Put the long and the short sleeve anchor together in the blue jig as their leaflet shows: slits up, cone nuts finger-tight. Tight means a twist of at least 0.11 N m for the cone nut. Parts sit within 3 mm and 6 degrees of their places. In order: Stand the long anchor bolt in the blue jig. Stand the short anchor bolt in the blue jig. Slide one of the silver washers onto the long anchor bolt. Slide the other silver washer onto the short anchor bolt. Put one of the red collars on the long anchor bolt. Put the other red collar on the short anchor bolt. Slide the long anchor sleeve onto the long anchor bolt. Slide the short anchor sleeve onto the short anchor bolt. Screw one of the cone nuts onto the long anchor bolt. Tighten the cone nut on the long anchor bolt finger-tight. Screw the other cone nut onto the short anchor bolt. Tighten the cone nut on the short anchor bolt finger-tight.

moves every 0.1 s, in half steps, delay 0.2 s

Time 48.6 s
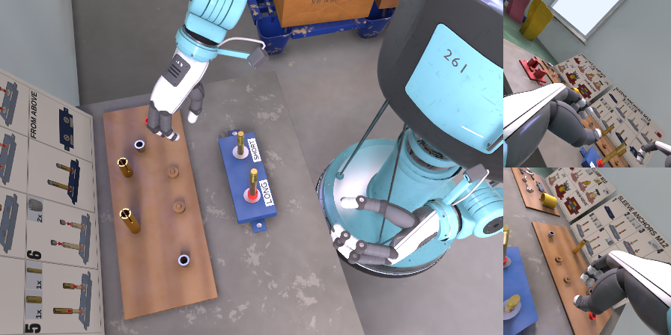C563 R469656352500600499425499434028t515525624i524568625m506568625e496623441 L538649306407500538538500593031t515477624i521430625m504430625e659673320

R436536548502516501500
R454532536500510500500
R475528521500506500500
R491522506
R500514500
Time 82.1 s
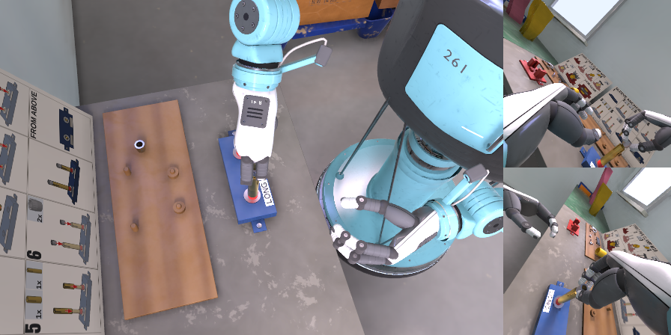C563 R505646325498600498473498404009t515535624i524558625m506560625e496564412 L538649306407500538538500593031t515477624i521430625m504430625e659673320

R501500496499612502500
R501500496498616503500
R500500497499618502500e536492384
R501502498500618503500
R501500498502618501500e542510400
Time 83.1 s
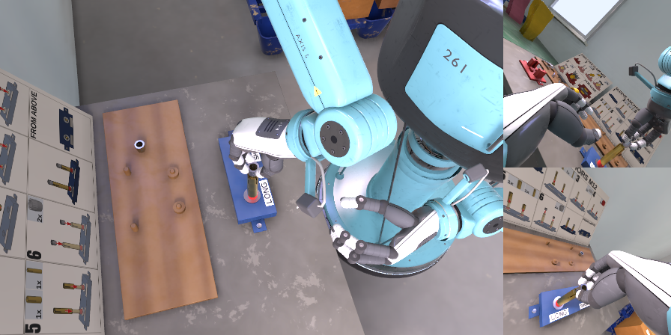C563 R504646325496600504428495569009t516535624i524558625m506559625e507572369 L538649306407500538538500593031t515477624i521430625m504430625e659672320

R498500499500548500500
R500500500500528500500
hold
hold
hold
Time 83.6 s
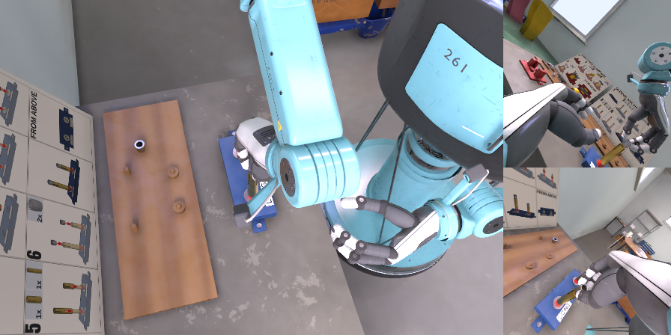C563 R504646325498600505461495592009t516535624i524559625m506559625e509577365 L538649306407500538538500593031t515477624i521430625m504430625e659672320

Rt501505499i499496499m500498499
Rt500501500i500499500m500499500
R500500500500490500500t500499500i500501500m500501500
R500502500498476499500t500499500i500502500m500502500e500484507
R502504501497452498500t500498500i500502500m500503500
R500504503497428498500t500497500i500503500m500503500
R500502503498406496500t500494500i500505500m500506500
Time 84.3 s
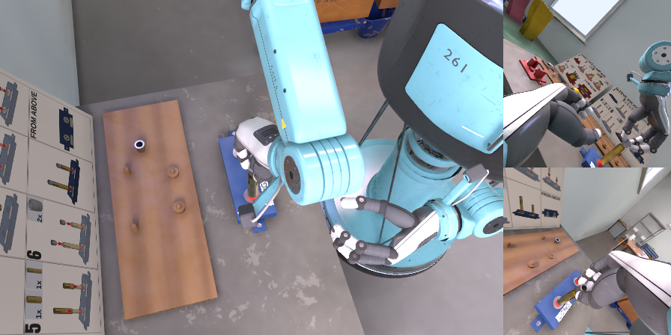C563 R504646325498600504450495586013t516533624i524561626m506561625e508574367 L538649306407500538538500593031t515477624i521430625m504430625e659673320

R500502503498396496500t500496500m500504500e473470559
R500500503498392496500t500497500
R500500503500390497500e470474577
R500500500501390498500
R500500500501390498500m501500500
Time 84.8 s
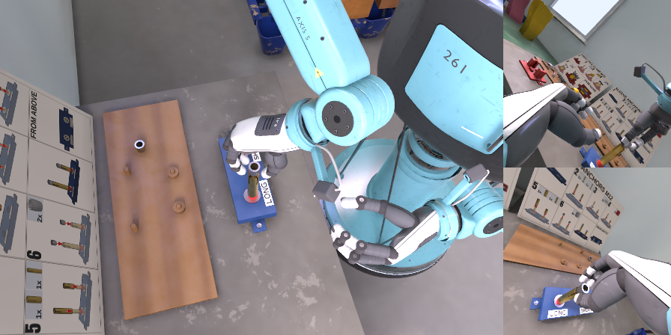C563 R504647325499600501401499514023t515528624i524566626m506566625e501567383 L538649306407500538538500593031t515477624i521430625m504430625e659673320

R499500502501390498500e464512602
R498500503500390497500e473512603
R499500502500392497500
R497500500500396497500e492508570
R496500499501410498500
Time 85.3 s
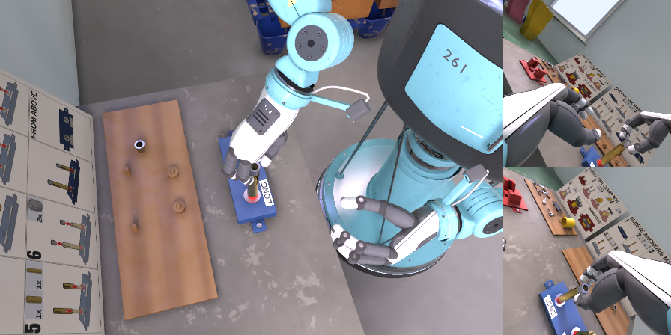C563 R504647325500600502436501423024t515528624i524566626m507566625e493569408 L538649306407500538538500593031t515477624i521430625m504430625e659673320

R494498498498428499500
R496500499498436499500e489530519
R496500499500436500500e478562517
R497500498500432500500e476584513
R497502500501430498500e480584498
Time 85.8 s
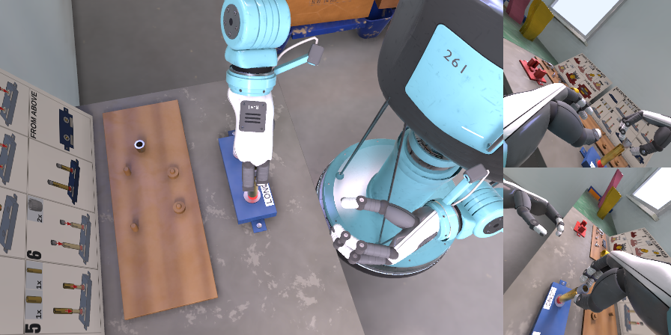C563 R504647325499600501505501400024t515528624i524566626m507566625e491575416 L538649306407500538538500593031t515477624i521430625m504430625e659673320

R497502500501422498500e485578480
R498500499500410500500
R501500498500398500500
R501500498500392500500e507524411
R501502498501388498500
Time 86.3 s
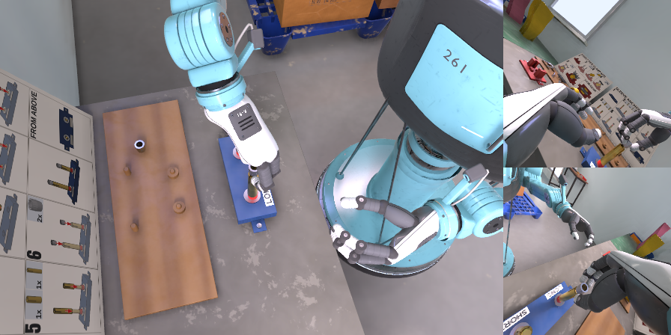C563 R503646325499600501577501436024t515528624i524566626m507566625e487593408 L538649306407500538538500593031t515477624i521430625m504430625e659673320

R500502497500388500500e526504388
R501502498502388501500
R501500498502388504500e542488397
R501500498503388502500
R500498497500388503500e546474422
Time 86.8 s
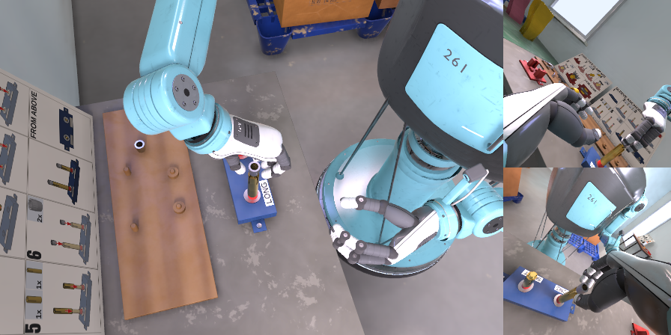C563 R504647325501600500595499532024t515528624i524566626m507566625e494595381 L538649306407500538538500593031t515477624i521430625m504430625e659673320

R498500499500394503500e541468443
R497498500502410504500e532470459
R498500499502434504500e522474476
R498500499500464503500
hold
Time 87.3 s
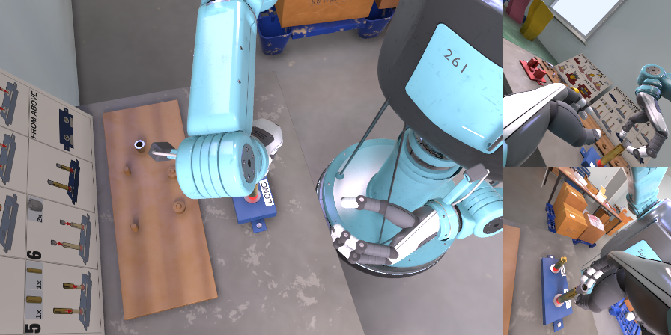C563 R504647325500600501542499591024t515528624i524566626m507566625e504589368 L538649306407500538538500593031t515477624i521430625m504430625e659673320

hold
hold
Rt500504500i500494499m500497500
Rt500505500i500493499m500491500
R500500500500502500500i500494500m500495500
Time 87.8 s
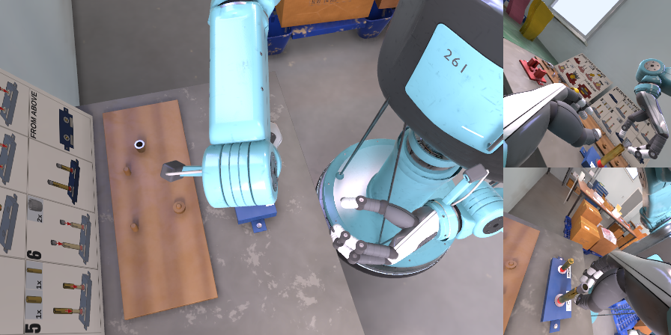C563 R504647325499600501533499594022t515528624i524565626m507566625e504588367 L538649306407500538538500593031t515477624i521430625m504430625e659673320

R500500500500504500500t500504500i500495500m500495500
R500500500500504500500t500504500m500496500
R500500500500506500500t500501500i499499500m500499500
R500500500500514500500t500505498i499498499m499498499
R500500500500526500500t501509497i499496498m499497498
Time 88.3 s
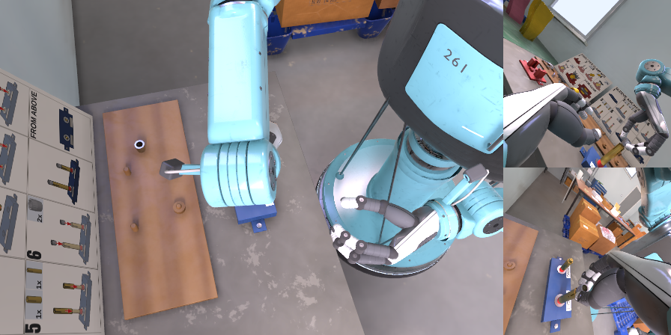C563 R504646325499600501536499593012t515532625i524559626m507559626e504588367 L538649306407500538538500593031t515477624i521430625m504430625e659673320

R499500502500548500500t501510497i499495498m499496498
R497500500500572500500t502510497i499494498m500495498e481504526
R497500500498596499500
R497500500498612499500e457502570
R498500503498618499500
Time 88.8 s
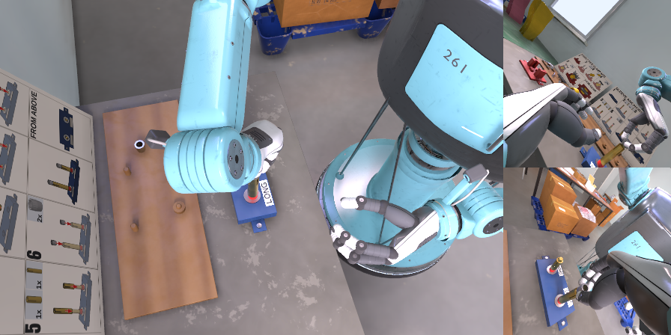C563 R504647325500600501584500554009t515534624i524558625m506559625e499590373 L538649306407500538538500593031t515477624i521430625m504430625e659673320

R498500503498620499500e455490608
R499500502498622499500
R499498502498622499500e474478619
R499500504498620499500
R500500503497616500500e499454598
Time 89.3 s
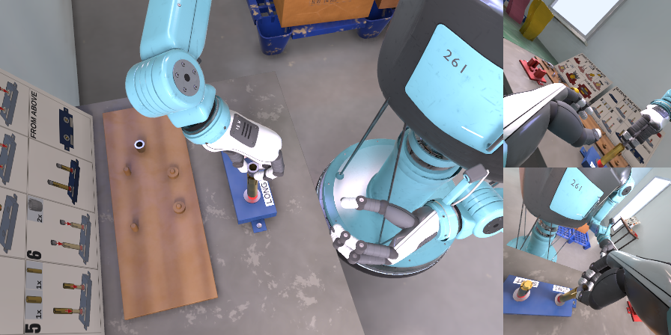C563 R503647325500600501591501458009t515534624i524558625m506559625e489587400 L538649306407500538538500593031t515477624i521430625m504430625e659673320

R503498502496600499500
R503498502496580499500e517438539
R502498501498570499500
R503498500500562500500
R503500500500552500500
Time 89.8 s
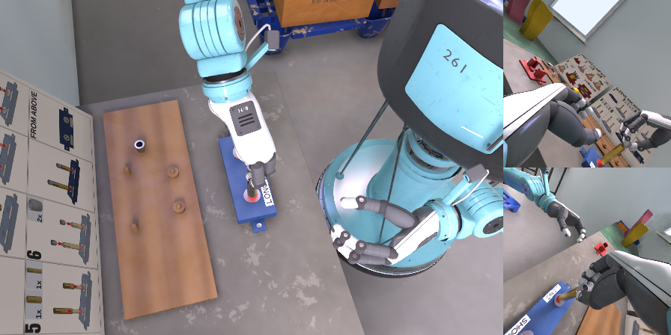C563 R503647326500600500522500402009t515534624i524558625m506559625e492572415 L538649306407500538538500593031t515477624i521430625m504430625e659673320

R503500502500544500500e536432474
R502500504501542498500e519466487
R502500501500542497500e499500502
R500500500500542500500e486524510
R501500498500558500500e474550506
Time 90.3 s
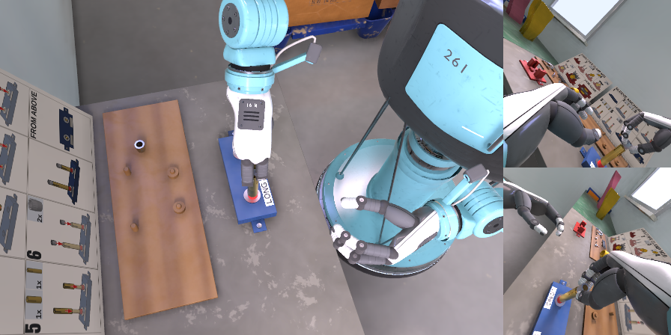C563 R504647326500600500486500401009t515534624i524558625m506559625e498560410 L538649306407500538538500593031t515477624i521430625m504430625e659673320

R501500498500586500500e477546481
R498500499499606502500e488534445
R501500498499616502500
R502500497500620500500
R502500497500622500500e535496385
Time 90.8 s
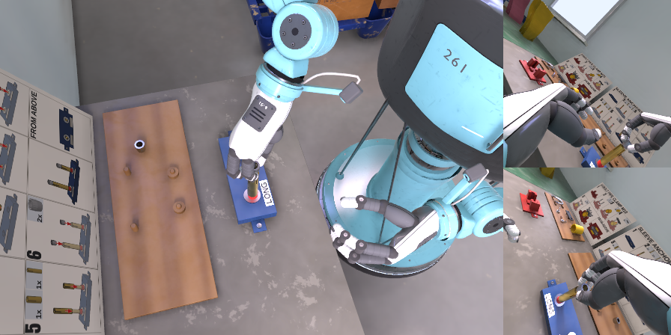C563 R504647326500600499413499450009t515534624i524558625m506559625e494569401 L538649306407500538538500593031t515477624i521430625m504430625e659673320

R504500498500622500500
R503500500502622501500e540510406
R503500500502622501500e543512415
R502500497500622500500
R502500497500612500500
